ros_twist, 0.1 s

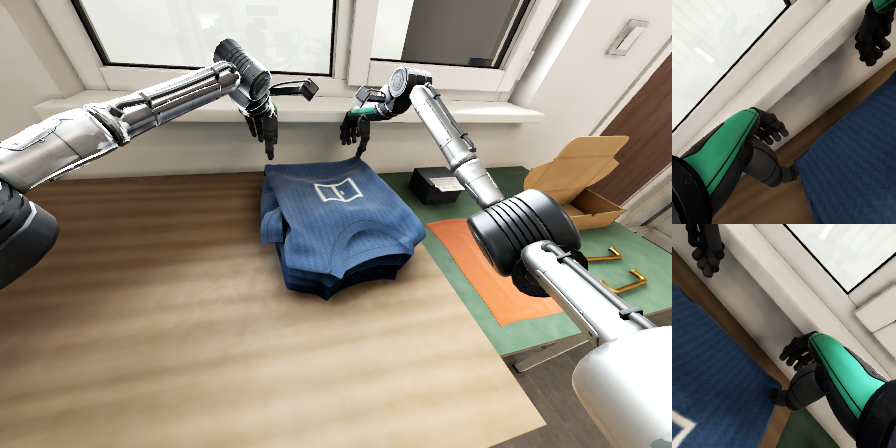R 786 -251 906, 15 5 -99, 94 30 15, 47, tips 15 16 124, 21 78 125, 4 77 125, -12 74 122, -28 81 109. L 774 -33 920, 17 -1 -99, -98 13 -17, 48, tips 15 -15 124, 21 -78 125, 4 -79 125, -12 -79 122, -27 -81 109. Base. Head -16 26. Camera 217 -26 1162, 70 -25 -67, -26 -96 8

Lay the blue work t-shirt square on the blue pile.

right_twist: {linear: {x: -0.062, y: -0.012, z: 0.073}, angular: {x: 0.00, y: 0.00, z: 0.00}}
right_gripper: {position: 0.050}
right_thumb: {thumb_x: 0.000, thumb_y: 0.000, thumb_z: 0.000}
right_index: {index_x: 0.000, index_y: 0.000, index_z: 0.000}
right_middle: {middle_x: 0.000, middle_y: 0.000, middle_z: 0.000}
right_ring: {ring_x: -0.002, ring_y: 0.017, ring_z: -0.002}
right_little: {little_x: 0.000, little_y: 0.000, little_z: 0.000}
left_twist: {linear: {x: -0.061, y: 0.003, z: 0.070}, angular: {x: 0.00, y: 0.00, z: 0.00}}
left_gripper: {position: 0.049}
left_thumb: {thumb_x: 0.000, thumb_y: 0.000, thumb_z: 0.000}
left_index: {index_x: 0.000, index_y: 0.000, index_z: 0.000}
left_middle: {middle_x: 0.000, middle_y: 0.000, middle_z: 0.000}
left_ring: {ring_x: 0.000, ring_y: 0.000, ring_z: 0.000}
left_little: {little_x: 0.000, little_y: 0.000, little_z: 0.000}
cmd_vel: {linear: {x: 0.000, y: 0.000}, angular: {z: 0.00}}
head: {pan: 0.00, tilt: 0.00}
